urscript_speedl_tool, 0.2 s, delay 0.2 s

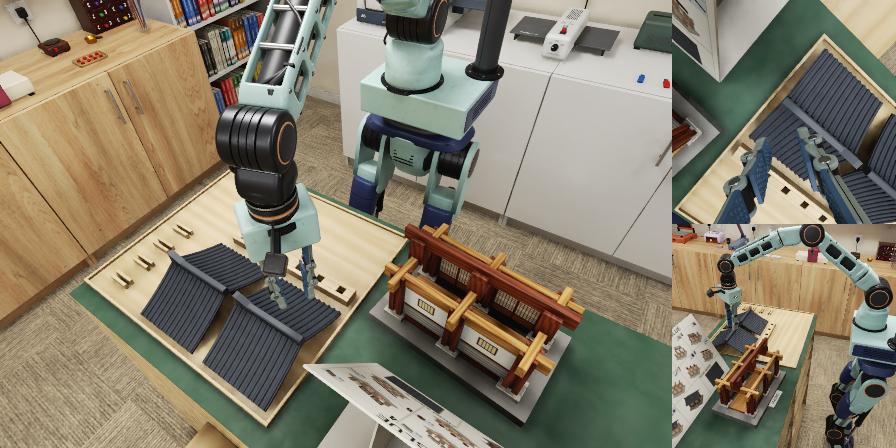R -96 526 366, 0 100 0, -93 1 -36, 32. Base. Camera 691, -4 72 69, 100 6 0

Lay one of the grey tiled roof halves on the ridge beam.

speedl(in_tool([-0.038, 0.063, 0.041, -0.01, 0.00, -0.74]), a=5)
rq_move(196)
set_base([0.000, 0.000, 0.00])
